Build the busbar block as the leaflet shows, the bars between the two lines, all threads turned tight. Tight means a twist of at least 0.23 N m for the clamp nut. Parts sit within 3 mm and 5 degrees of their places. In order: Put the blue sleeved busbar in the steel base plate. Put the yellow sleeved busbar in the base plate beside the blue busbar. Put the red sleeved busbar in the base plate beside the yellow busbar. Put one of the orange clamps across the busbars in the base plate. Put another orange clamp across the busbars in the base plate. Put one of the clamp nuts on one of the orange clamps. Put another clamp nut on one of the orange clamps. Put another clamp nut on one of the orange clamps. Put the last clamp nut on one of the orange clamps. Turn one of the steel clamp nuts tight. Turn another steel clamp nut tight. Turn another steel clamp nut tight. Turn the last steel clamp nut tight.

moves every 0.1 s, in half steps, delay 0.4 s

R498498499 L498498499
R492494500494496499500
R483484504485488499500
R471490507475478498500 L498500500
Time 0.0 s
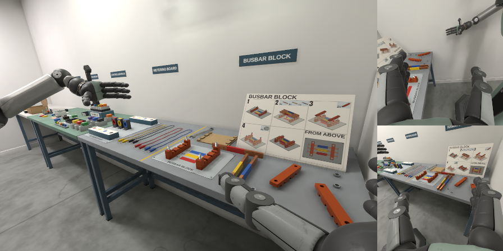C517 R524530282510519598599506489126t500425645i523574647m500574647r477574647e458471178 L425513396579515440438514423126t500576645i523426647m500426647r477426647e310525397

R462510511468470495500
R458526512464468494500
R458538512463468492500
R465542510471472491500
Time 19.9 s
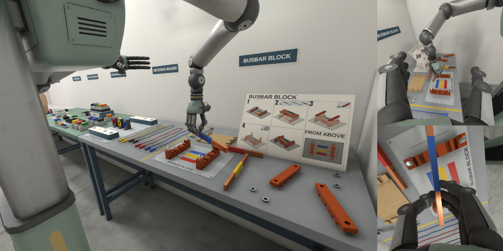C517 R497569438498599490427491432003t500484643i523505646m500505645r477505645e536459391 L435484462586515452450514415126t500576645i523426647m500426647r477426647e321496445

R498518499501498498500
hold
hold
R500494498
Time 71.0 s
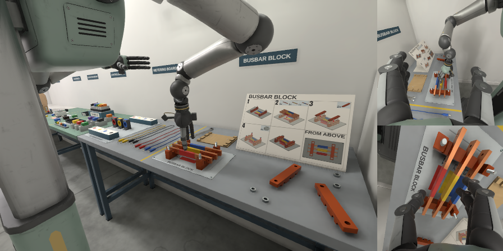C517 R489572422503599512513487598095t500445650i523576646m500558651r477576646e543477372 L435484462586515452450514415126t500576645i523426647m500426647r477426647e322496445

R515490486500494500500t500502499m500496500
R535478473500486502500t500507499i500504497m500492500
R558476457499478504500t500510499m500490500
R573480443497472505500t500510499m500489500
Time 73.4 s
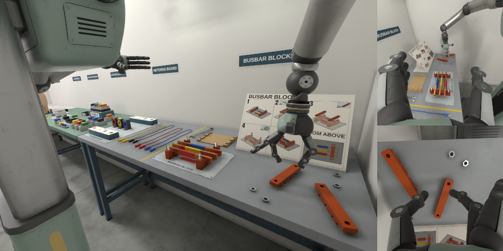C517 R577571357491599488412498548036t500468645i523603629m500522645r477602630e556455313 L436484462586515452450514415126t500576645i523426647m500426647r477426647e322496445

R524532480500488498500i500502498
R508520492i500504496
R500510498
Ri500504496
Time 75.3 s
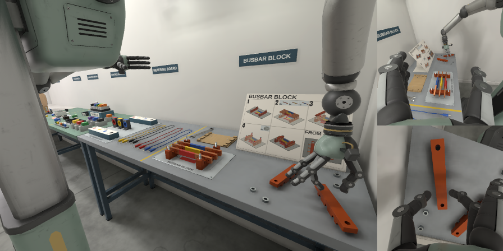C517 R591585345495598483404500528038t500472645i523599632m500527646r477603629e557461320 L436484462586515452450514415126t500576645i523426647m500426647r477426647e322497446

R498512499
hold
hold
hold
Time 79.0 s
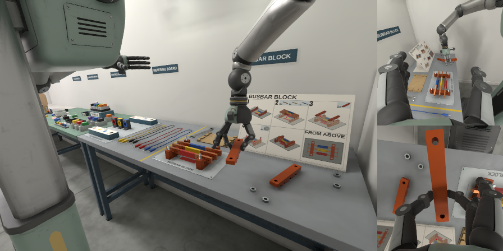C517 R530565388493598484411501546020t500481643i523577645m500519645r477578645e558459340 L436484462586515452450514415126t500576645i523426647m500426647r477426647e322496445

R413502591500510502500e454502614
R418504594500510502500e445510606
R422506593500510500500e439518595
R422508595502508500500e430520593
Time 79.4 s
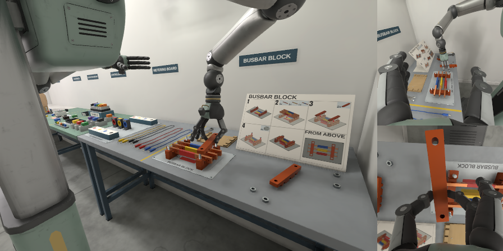C517 R510565408491598484414501551020t500481643i523577645m500519645r477578645e552460365 L436484462586515452450514415126t500576645i523426647m500426647r477426647e321496445

R428510594502508501500e425514588
R431514591500508502500e418500586
R445520577502508500500e421502573
R459522561502506500500
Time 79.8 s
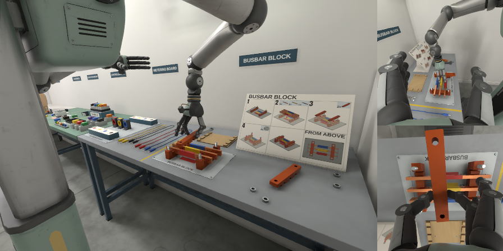C517 R493567429490598485418501557020t500481643i523577645m500519645r477578645e538463387 L435484462586515452450514415126t500576645i523426647m500426647r477426647e322497445

R478518530
R496512507
R503506497
hold
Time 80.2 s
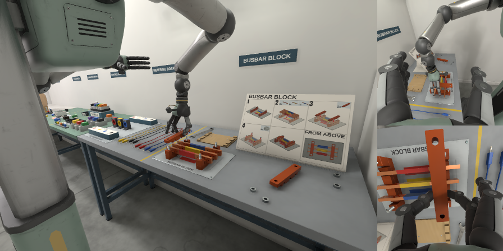C517 R480572447489598485421501562020t500481643i523577645m500519645r477578645e522464402 L435484462586514452450514415126t500576645i523426647m500426647r477426647e322497445

hold
hold
hold
hold
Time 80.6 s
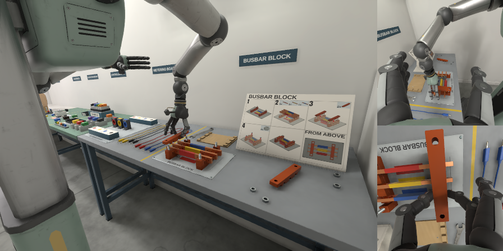C517 R480574448489598486422500562020t500481643i523577645m500519645r477578645e520466403 L436484462586515452450514415126t500576645i523426647m500426647r477426647e322497445

hold
hold
hold
R501498496
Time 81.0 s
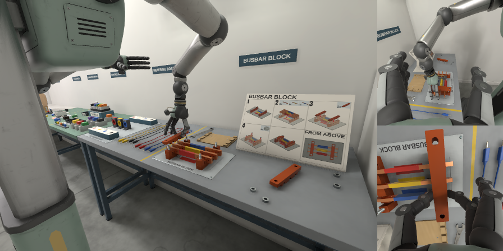C517 R480574448489598486422500562020t500481643i523577645m500519645r477578645e520466403 L435484462586515452450514415126t500576645i523426647m500426647r477426647e322497445

R502498493
hold
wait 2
R501498498
R503504497498500500500
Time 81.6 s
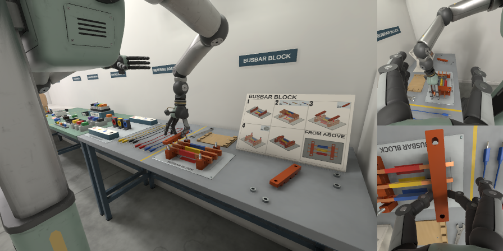C517 R480574447489598486422500562020t500481643i523577645m500519645r477578645e521466403 L435484462586514452450514415126t500576645i523426647m500426647r477426647e322497445

R505508497
R505508497499498502500
R505506497499498502500
R503508495
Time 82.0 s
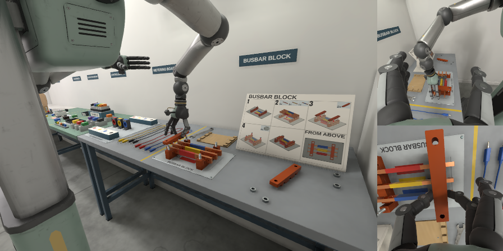C517 R480574447489598485422501562020t500481643i523577645m500519645r477578645e520466403 L435484462586515452450514415126t500576645i523426647m500426647r477426647e322497445

R501508496
R500508498
R500508498
R500510498
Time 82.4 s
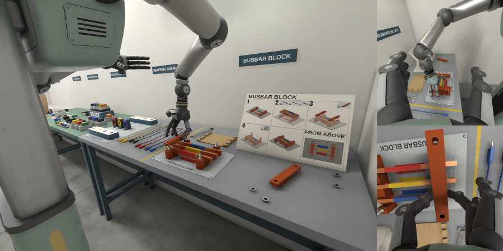C517 R481577447488598484421500561020t500481643i523577645m500519645r477578645e520467403 L435484462586515452450514415126t500576645i523426647m500426647r477426647e322497445

R500514498
R499518496
R501498498
hold
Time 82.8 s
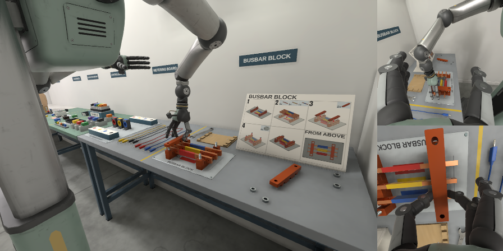C517 R481578447488598484421500561020t500481643i523577645m500518645r477578645e519468403 L435484462586515452450514415126t500576645i523426647m500426647r477426647e322496445

hold
hold
R499500496
hold
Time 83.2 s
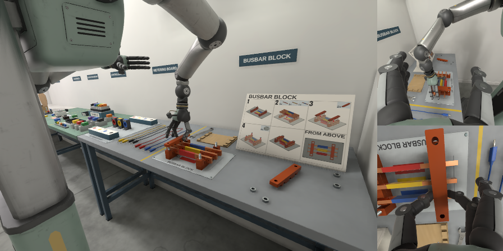C517 R482578447488598484421500561020t500481643i523577645m500519645r477578645e519468403 L436484462586514452450514415126t500576645i523426647m500426647r477426647e322497446

R497500497
R495498497
hold
R497502497
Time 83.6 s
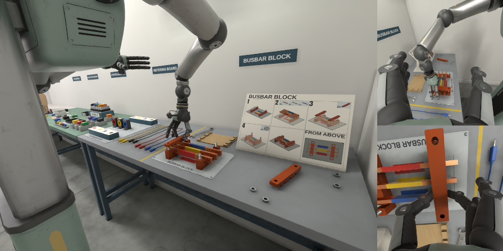C517 R481578447488598484421500561020t500481643i523577645m500519645r477578645e519468403 L435484462586515452450514415126t500576645i523426647m500426647r477426647e322497445

R499508496
R499512496
R499516496
R499520496
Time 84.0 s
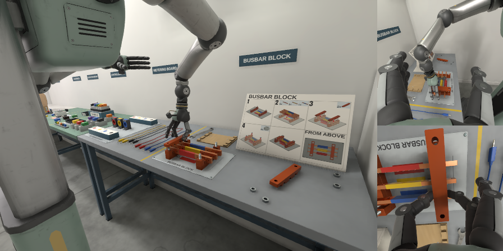C517 R481578447488598484421500561020t500481643i523577645m500519645r477578645e519468403 L435484462586515452450514415126t500576645i523426647m500426647r477426647e322497445

R500498498
hold
hold
hold
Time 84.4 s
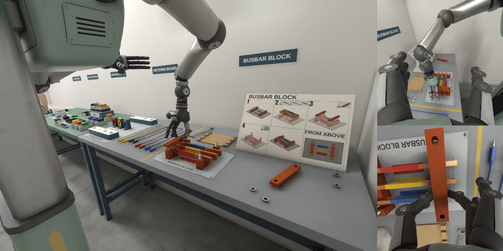C517 R481578447488598484421500561020t500481643i523577645m500519644r477578645e518469403 L435484462586515452450514415126t500576645i523426647m500426647r477426647e322496445

R501500496
hold
R501500496
R503498495
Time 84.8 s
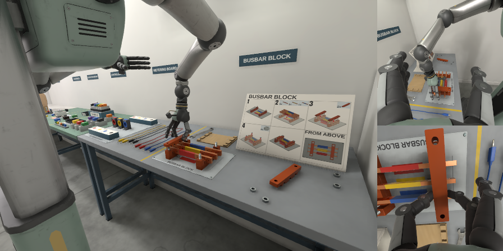C517 R481578448488598484421500561020t500481643i523577645m500519645r477578645e519468403 L435484462586515452450514415126t500576645i523426647m500426647r477426647e322497445

R503498495500498500500
R503504495
R501508496500500500500
R501512496
R503518495
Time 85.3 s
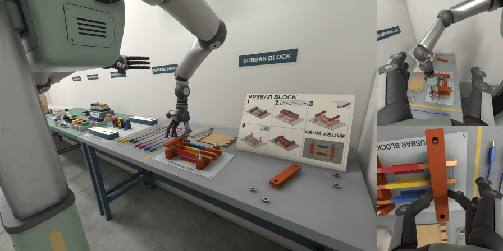C517 R481578448488598484421500561020t500481643i523577645m500519645r477578645e519468403 L435484462586515452450514415126t500576645i523426647m500426647r477426647e322497445

R503522495
R501498498
hold
hold
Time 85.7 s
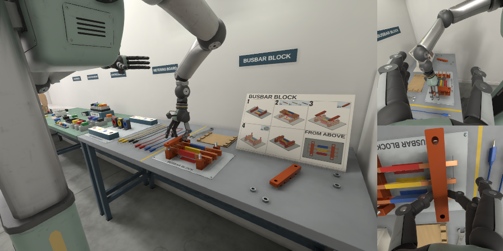C517 R481578447488598484421500561020t500481642i523577645m500519645r477578645e519469403 L435484462586514452450514415126t500576645i523426647m500426647r477426647e322496445

hold
hold
hold
R501496494
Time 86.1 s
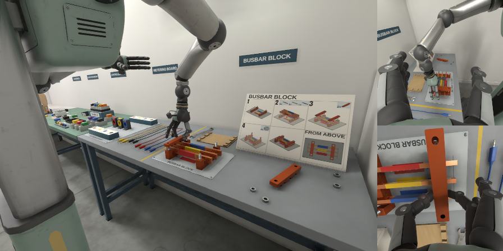C517 R481578448488598484421500561020t500481642i523577645m500519645r477578645e519469403 L436484462586515452450514415126t500576645i523426647m500426647r477426647e322497446

R501496494502500500500
hold
R499500494
R499506494
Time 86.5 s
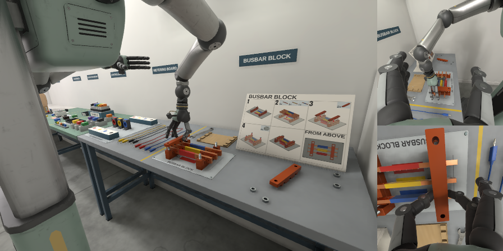C517 R481578448488598484421500561020t500481642i523577645m500519645r477578645e519469403 L435484462586515452450514415126t500576645i523426647m500426647r477426647e322497445

R501510494
R501510494
R501510494
R501510494
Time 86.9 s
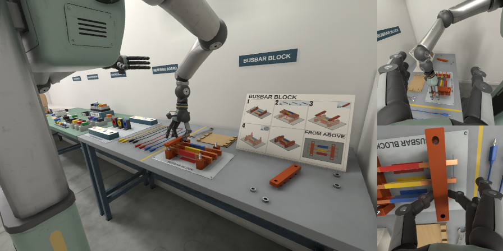C517 R481579448488598485421500561020t500481642i523577645m500519645r477578645e519469403 L435484462586515452450514415126t500576645i523426647m500426647r477426647e322497445

R501510494
R501510494
R501512494
R501512494500500498500
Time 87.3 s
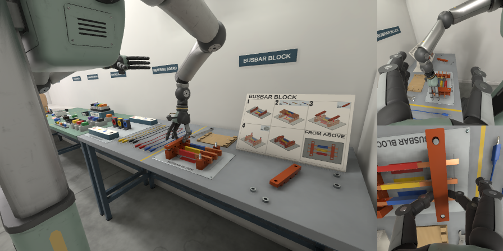C517 R481581448488598485421500561020t500481642i523577645m500519645r477578645e518470403 L435484462586515452450514415126t500576645i523426647m500426647r477426647e322497445

R501510494
R501508494500500500500
R501508494
hold
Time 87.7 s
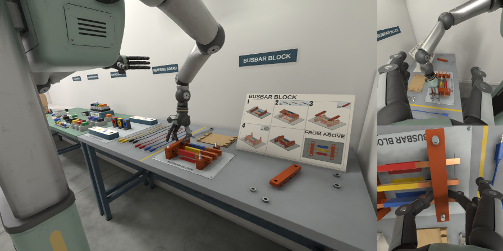C517 R481584448489598485421500561020t500481642i523577645m500519645r477578645e517472403 L435484462586515452450514415126t500576645i523426647m500426647r477426647e322497445

hold
R501502494t500532483m500451466
R501496494500500500500t500514494m500476490
R499496494t500499500m500499500
